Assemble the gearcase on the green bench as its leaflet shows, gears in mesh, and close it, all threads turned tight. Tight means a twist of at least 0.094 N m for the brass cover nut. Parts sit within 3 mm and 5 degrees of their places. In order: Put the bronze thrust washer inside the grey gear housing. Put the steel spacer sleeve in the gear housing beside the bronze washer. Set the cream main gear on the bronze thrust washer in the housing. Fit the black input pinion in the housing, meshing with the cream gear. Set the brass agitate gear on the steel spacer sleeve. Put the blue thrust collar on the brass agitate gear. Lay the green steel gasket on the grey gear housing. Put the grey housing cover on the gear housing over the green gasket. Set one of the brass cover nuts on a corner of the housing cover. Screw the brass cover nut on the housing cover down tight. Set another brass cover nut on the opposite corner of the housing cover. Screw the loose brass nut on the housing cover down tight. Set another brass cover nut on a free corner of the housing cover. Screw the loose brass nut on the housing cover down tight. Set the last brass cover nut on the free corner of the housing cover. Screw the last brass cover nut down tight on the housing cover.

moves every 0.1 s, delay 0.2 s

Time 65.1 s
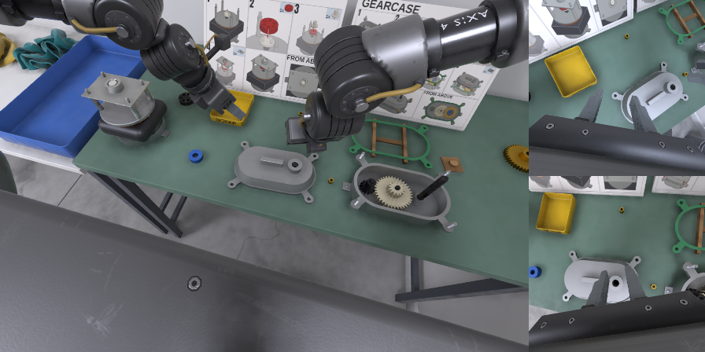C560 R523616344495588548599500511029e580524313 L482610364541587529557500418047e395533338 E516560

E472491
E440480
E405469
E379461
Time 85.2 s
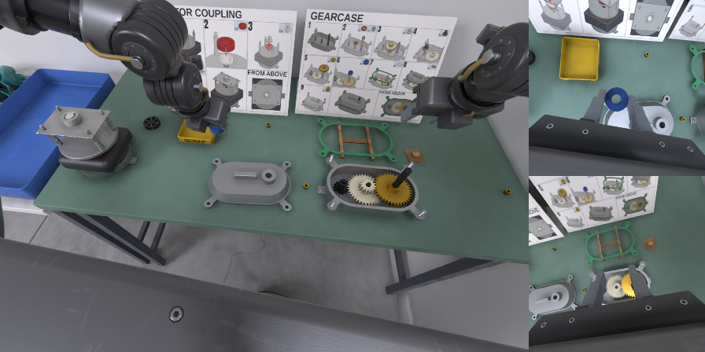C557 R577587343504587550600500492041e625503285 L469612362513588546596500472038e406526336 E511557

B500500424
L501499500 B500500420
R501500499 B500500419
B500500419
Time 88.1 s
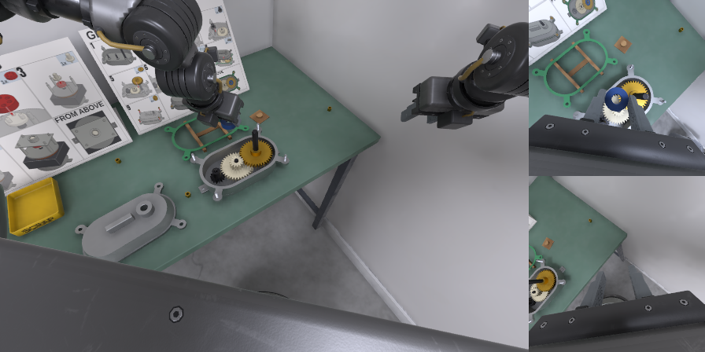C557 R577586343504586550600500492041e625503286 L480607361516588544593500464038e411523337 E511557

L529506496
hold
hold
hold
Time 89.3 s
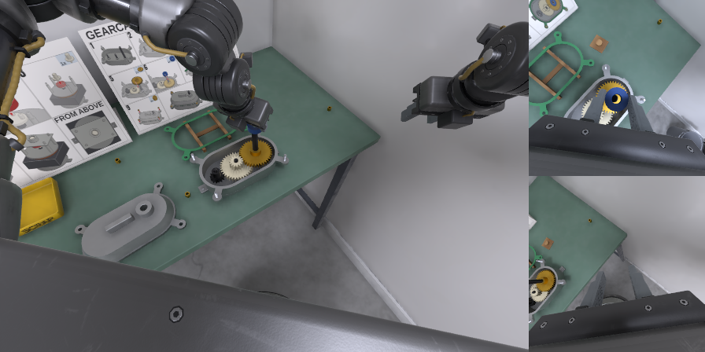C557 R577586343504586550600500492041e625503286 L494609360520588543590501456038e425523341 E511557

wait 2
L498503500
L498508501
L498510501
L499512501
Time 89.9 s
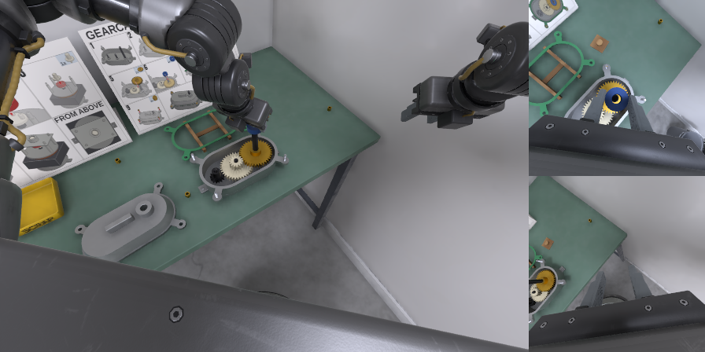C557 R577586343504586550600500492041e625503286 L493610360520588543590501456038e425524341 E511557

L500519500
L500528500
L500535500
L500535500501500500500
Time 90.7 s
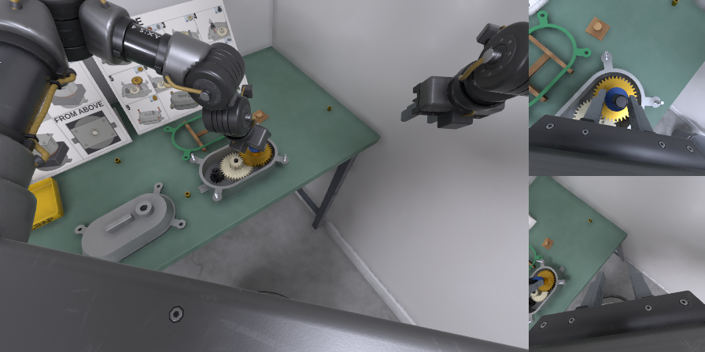C557 R577586343504586550600500492041e625503285 L493629360520588543590501456038e426540343 E511557

hold
L499501500499500500510
hold
hold
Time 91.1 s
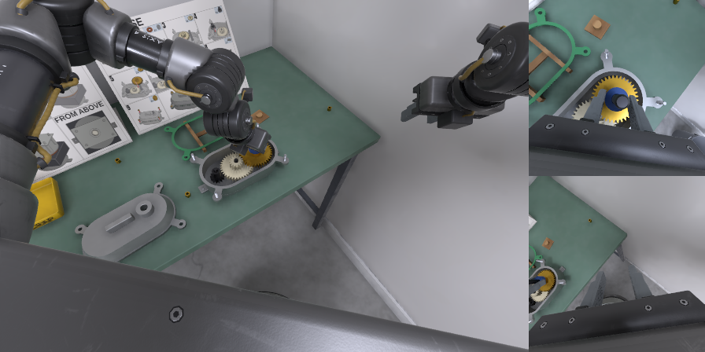C557 R577586343504586550600500492041e625503286 L493629360520588543590501456038e426540344 E511557

hold
hold
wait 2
L496491492
L492481485
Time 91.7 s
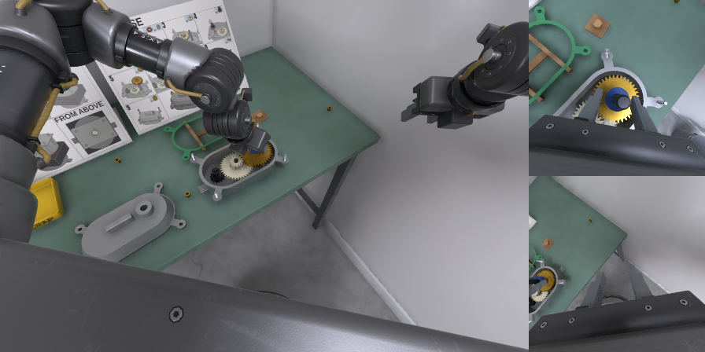C557 R577586343504586550600500492041e625503286 L493630360520588543590501456048e426541344 E511557

L486467484497504502500e488468494
L481461489494507504506e477462490
L473461505491510505500
L467470519489512506513
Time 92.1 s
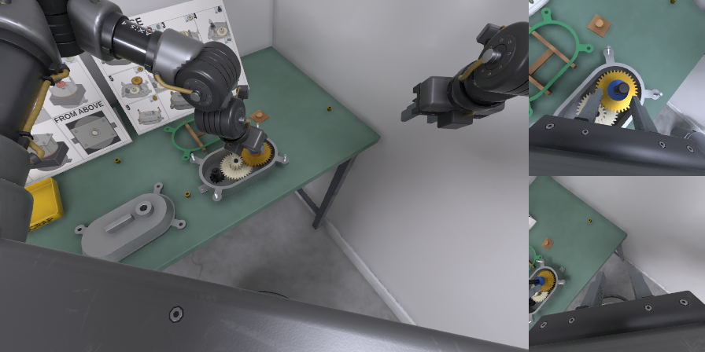C557 R577587343504587550600500492041e625503285 L490623356520589542589501454048e424535342 E511557

L462480532489513507500
L461489537489513507509
L461496540490512508500
L463500541490512509505
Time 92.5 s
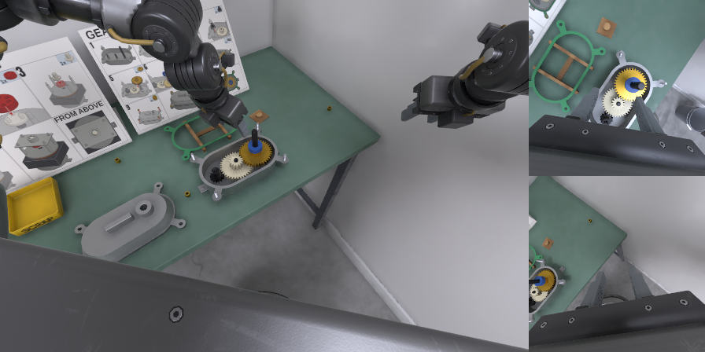C557 R577586343504586550600500492041e625503285 L477610363518595525580501440068e407525336 E511557

L464505541491513509500e513497504
L464510541492513509500
L466519538492513510500
L471525533493512510500
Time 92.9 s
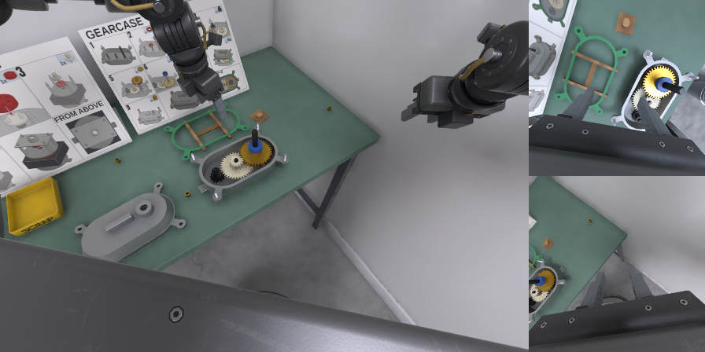C557 R577586343504586550600500492041e625503286 L464610377511599510570500428076e408524337 E511557

L482519521496508507500
L493508509
hold
hold
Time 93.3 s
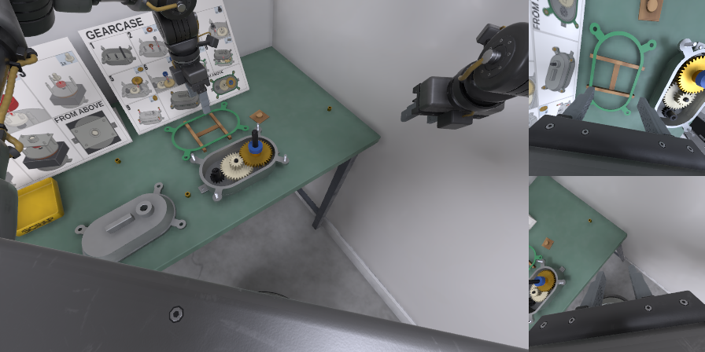C557 R577587343504586550600500492041e625503285 L452618389501600500558499419076e419528340 E511557

hold
L500514501
L500527501
L499536500
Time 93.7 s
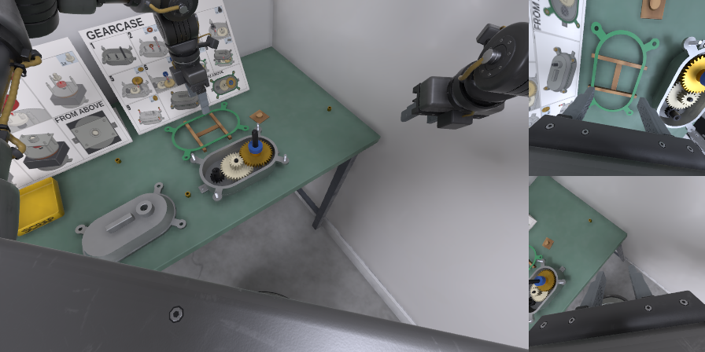C557 R577586343504586550600500492041e625503286 L452618390500600500558500418076e420528341 E511557

L499535501
L499536500
L500534500
L500531500
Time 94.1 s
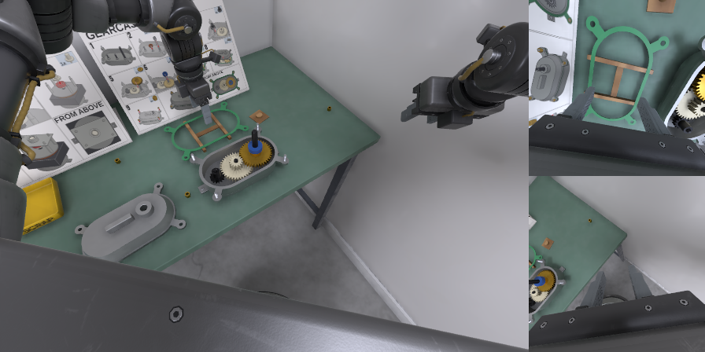C557 R577587343504586550600500492041e625503285 L452630390500600500558500418076e420536342 E511557

L500526501
L500517500
L500509499500500500527
hold
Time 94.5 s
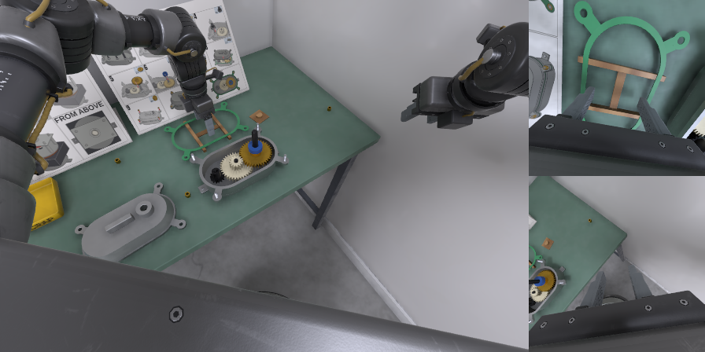C557 R577587343504586550600500492041e625503285 L451643390500600500558500418076e422544343 E511557

hold
L500500500
hold
hold
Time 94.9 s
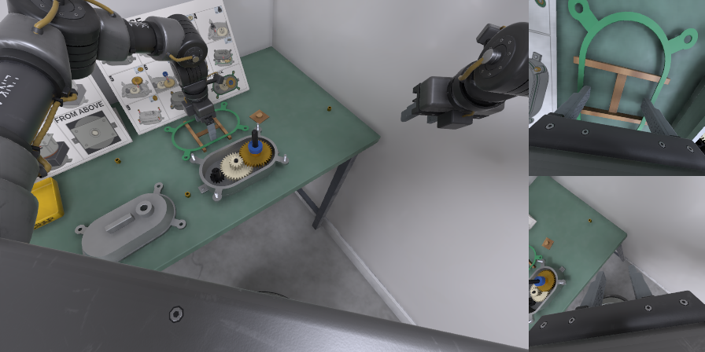C557 R577587343504586550600500492041e625503286 L452645390500600500558500418098e423546343 E511557

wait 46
L500487500
L501472500
L503454498
L505446493500501500500
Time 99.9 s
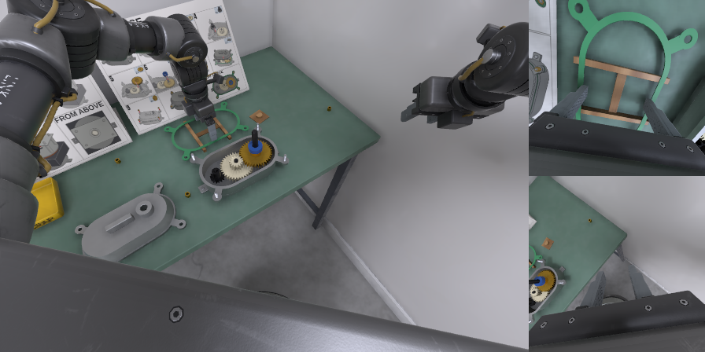C557 R577587343504586550600500492041e625503285 L451644390500600500558500418098e422545343 E511557

L510443486
L515446479e493460491
L523452471
L528460464
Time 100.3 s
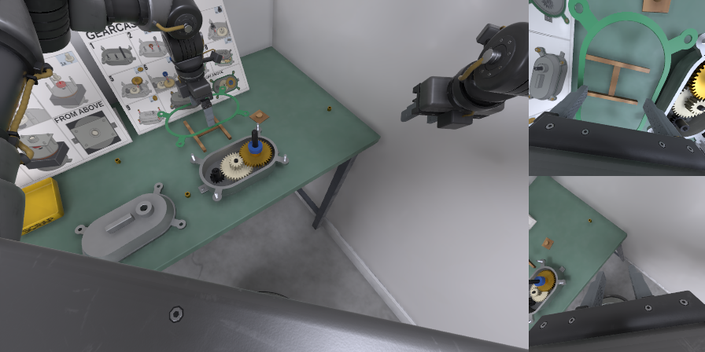C557 R577587343504586550600500492041e625503286 L453625387500600500557500418098e419532341 E511557

L532470458
L535478455500501500500e505478494
L536489451e513480496
L537498451499501500500e517487499
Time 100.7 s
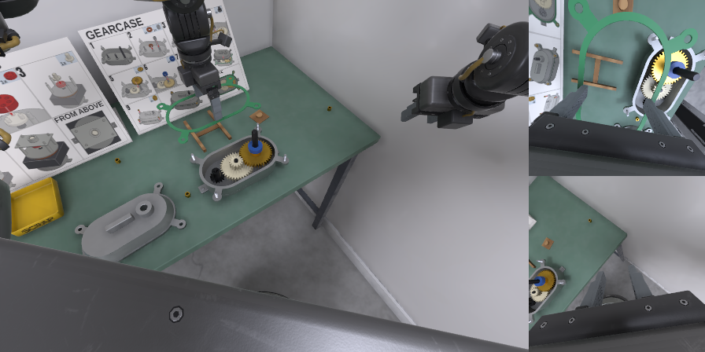C557 R577586343504586550600500492041e625503286 L465608372500600501557501418098e418518338 E511557

L533513456e519502504
L527526465
L516535479
L507537491
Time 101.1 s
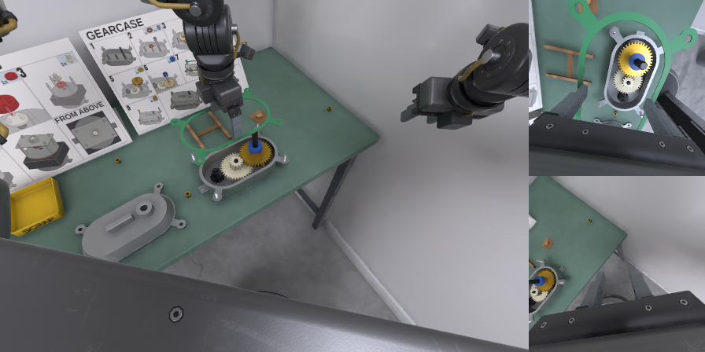C557 R577587343504586550600500492041e625503286 L477607357500600501556501417098e424516338 E511557

L501538498
L500535499
L500523499e499522505
Le497511502
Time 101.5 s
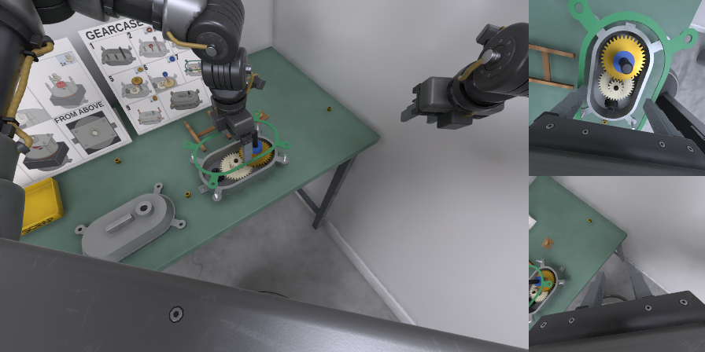C557 R577587343504586550600500492041e625503285 L482622351500600500556500417098e428525341 E511557

hold
hold
hold
hold
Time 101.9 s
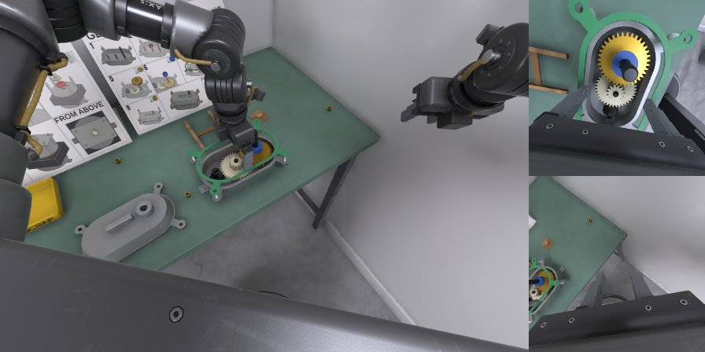C557 R577587343504587550600500492041e625503285 L482627351500600500556500417098e428531342 E511557

hold
L501500501
hold
L501499500
L500499499
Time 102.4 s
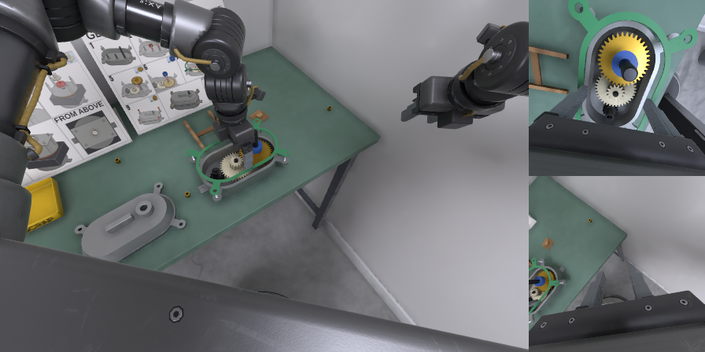C557 R577586343504586550600500492041e625503285 L482627351500600500556500417098e428530342 E511557

hold
hold
L500503500
L499507500500501499500
L499509500
